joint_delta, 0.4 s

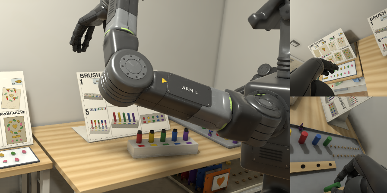R joints 104 103 -98 82 118 -67 -56, 346 -611 101, 0 0 -100, 87 49 0, 0, tips 15 35 124, 16 56 125, 7 44 68, -9 40 60, -21 40 54. L joints 117 49 -61 90 -101 106 -143, 498 280 418, 0 0 -100, -100 0 0, 96, tips 15 12 123, 21 -106 124, 4 -106 125, -13 -107 122, -28 -104 102. Torso joints 234. Base. Camera -176 999 543, 55 -80 -25, -81 -58 8

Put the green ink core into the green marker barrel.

R529509505691410544699499t502513496i502488495m500500496r499501497l500501497 L496501499503499497502500 T502 B500500500
